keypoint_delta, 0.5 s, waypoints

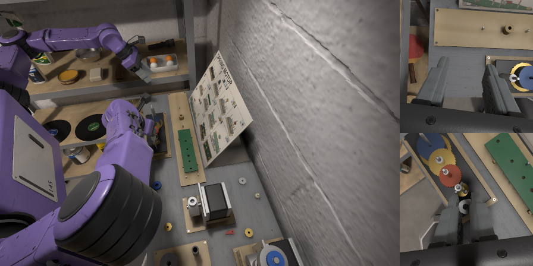R -193 564 443, 11 88 45, 97 0 -24, 15. L -241 533 737, 50 87 3, 6 0 -100, 44. Base. Camera 721, -1 79 61, 100 2 0

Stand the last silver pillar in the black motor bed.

R499558500505501498496501500 B500500500
